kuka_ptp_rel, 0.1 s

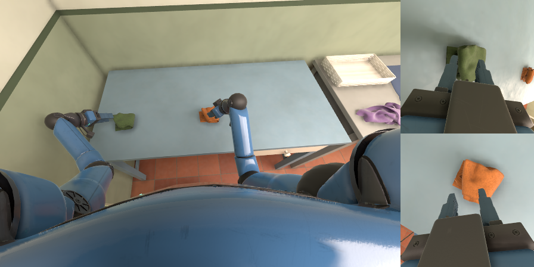R joints -4 6 112 17 -92 -29, 545 -116 913, 41 32 -85, 61 -79 0, 40. L joints 42 28 70 43 -92 -25, 583 462 883, 52 -46 -72, 5 -83 56, 35. Torso joints 676. Base. Camera 93 -6 1581, 44 -4 -90, -9 -100 0

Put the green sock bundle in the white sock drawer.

R: PTP_REL {A1 0.01, A2 0.03, A3 -0.07, A4 0.01, A5 0.02, A6 -0.01}
L: PTP_REL {A1 -0.23, A2 0.90, A3 -0.85, A4 -0.59, A5 -1.23, A6 -3.51}
L: GRIP(45.1)
